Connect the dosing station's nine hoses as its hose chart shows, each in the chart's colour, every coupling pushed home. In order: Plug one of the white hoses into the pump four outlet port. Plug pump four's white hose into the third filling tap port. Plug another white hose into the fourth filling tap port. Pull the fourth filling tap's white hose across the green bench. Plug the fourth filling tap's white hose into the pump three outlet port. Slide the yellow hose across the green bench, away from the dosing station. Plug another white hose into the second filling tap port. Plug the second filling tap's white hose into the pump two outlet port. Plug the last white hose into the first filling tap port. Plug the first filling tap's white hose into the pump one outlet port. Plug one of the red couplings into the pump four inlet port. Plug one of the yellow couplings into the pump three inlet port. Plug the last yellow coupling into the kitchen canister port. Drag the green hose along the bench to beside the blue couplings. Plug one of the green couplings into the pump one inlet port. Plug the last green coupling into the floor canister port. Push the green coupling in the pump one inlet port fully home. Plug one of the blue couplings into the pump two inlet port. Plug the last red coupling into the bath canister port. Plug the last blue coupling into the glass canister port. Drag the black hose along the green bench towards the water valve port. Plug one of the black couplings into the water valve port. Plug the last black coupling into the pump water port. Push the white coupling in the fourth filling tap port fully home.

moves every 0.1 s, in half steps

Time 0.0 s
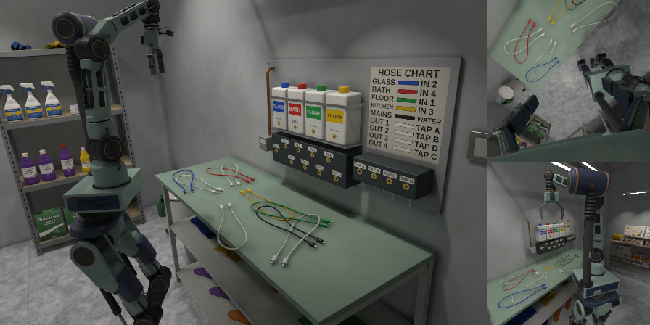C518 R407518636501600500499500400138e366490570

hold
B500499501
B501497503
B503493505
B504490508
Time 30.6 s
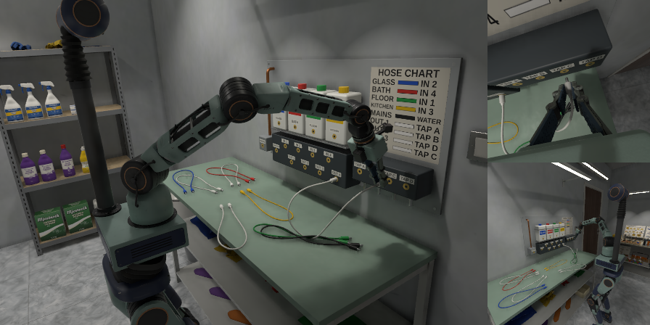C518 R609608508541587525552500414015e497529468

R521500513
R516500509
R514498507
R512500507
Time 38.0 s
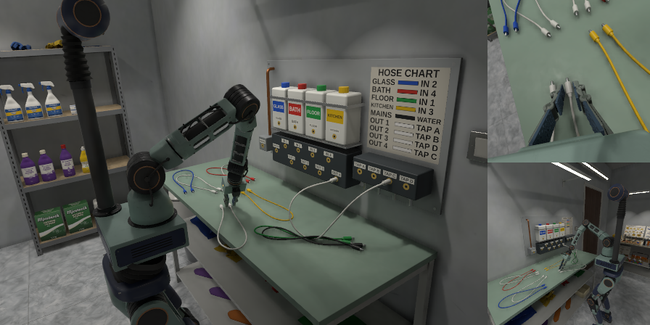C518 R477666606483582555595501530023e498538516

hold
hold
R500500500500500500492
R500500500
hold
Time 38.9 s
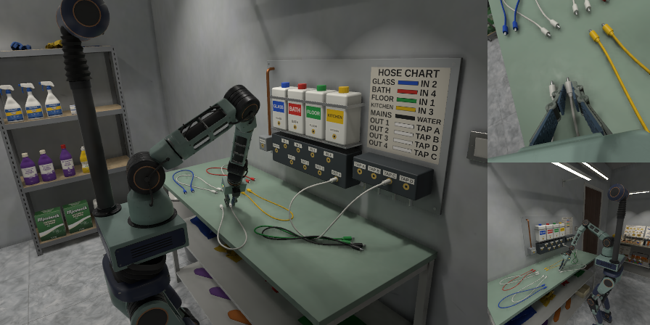C518 R477667606483582555595500530016e498539516

R500522500
R500512500500500500484
hold
hold
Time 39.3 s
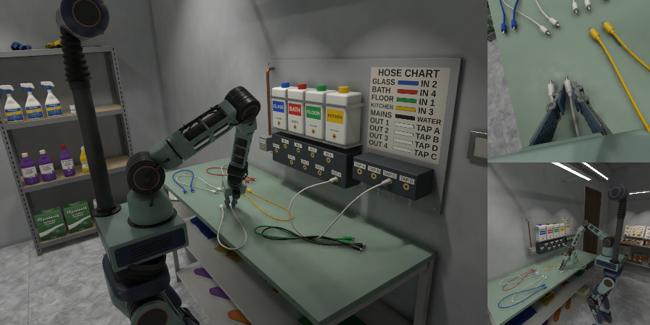C518 R478668606483581556595500530015e499540517

hold
hold
hold
R499486488
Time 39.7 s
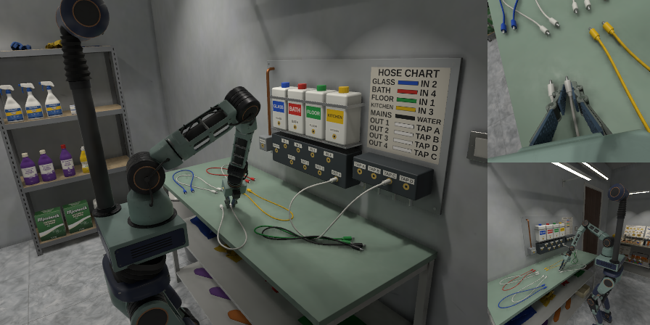C518 R478668606483581556595500530015e499540517

R501460474
R504434456
R507428438
R510430427
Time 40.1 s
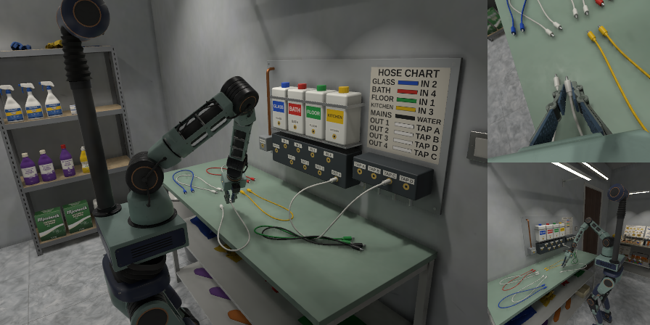C518 R478658599483582555596500529015e497530504

R510434421
R514436417
R516438417
R518440417
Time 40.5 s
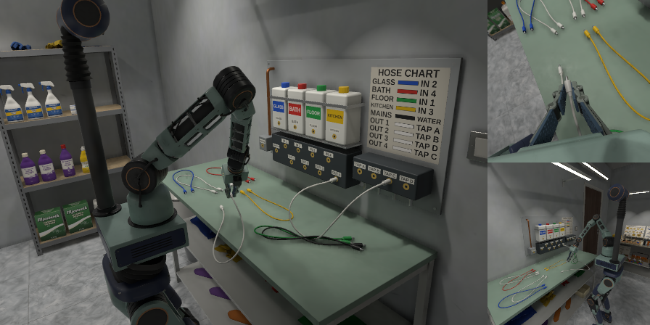C518 R481642579483582555596500529015e494523478

R518442415
R520444417
R522444417
R526444415
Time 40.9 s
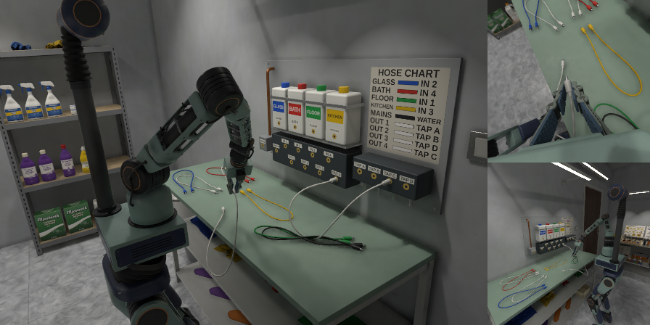C518 R485630561483582555596500529015e485522451

R528444415
R530444416500506500500
R532444418500514500500
R534446418500520500500
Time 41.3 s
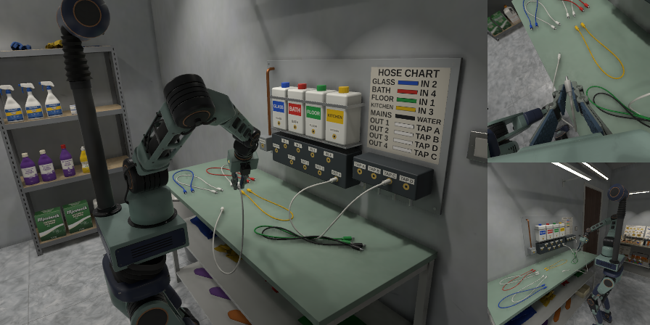C518 R491617542486582556597500524015e469523430

R538446416500522502500
R540448418500522502500
R544448422500522500500
R546448422500522500500
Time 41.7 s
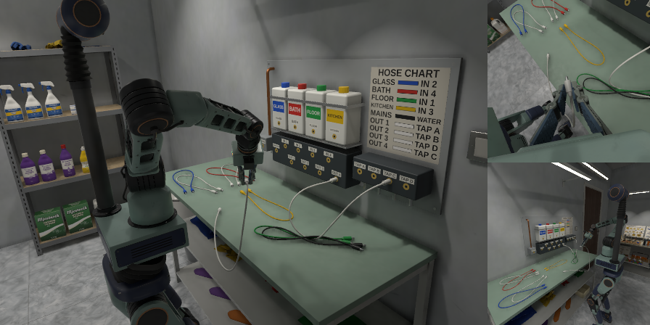C518 R500606524496582557600500507015e450523419

R550448421500524500500
R554450425498524500500
R558452427498524500500
R563454429500524500500
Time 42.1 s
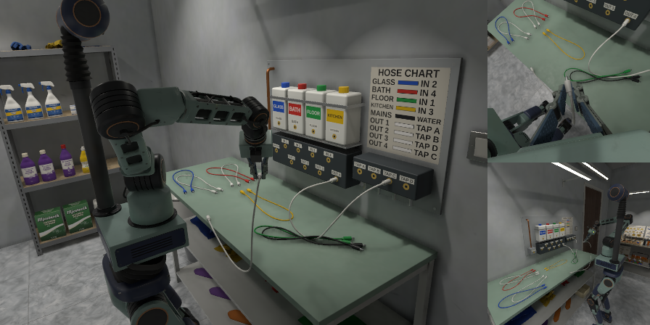C518 R510596510505582557600500491015e438523415

R567454431500524500500
R571458434500524500500
R575460440498524500500
R581464444498524500500
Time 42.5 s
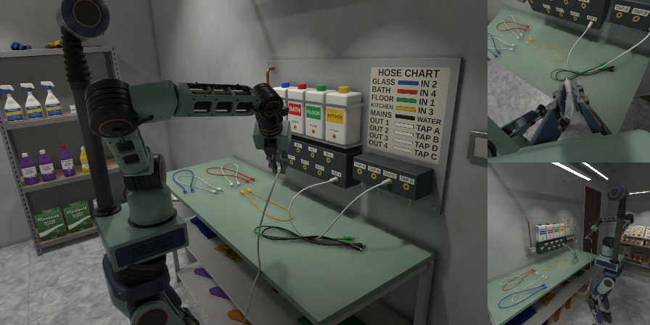C518 R526585493516582555596501471015e436522416

R586468450500522500500
R592472455500524498500
R594478463498524498500e547494518
R599486473498524498500
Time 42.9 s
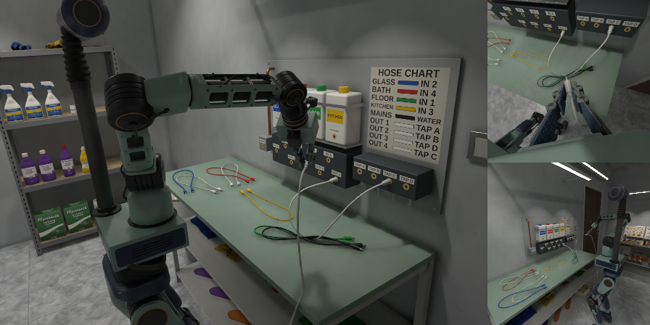C518 R546579483525582551589501455015e445520420

R603494479500526498500
R604500489500526498500
R606506497498526498500
R604516507498524498500
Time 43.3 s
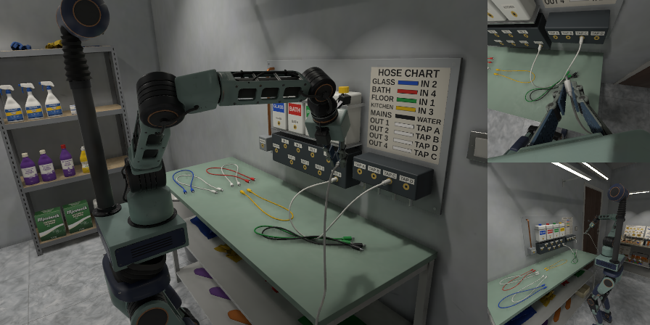C518 R569579479533583546580501440015e460521426

R603526513500524498500
R599534519500526498500e570522537
R593540523498526498500
R589548528498526498500
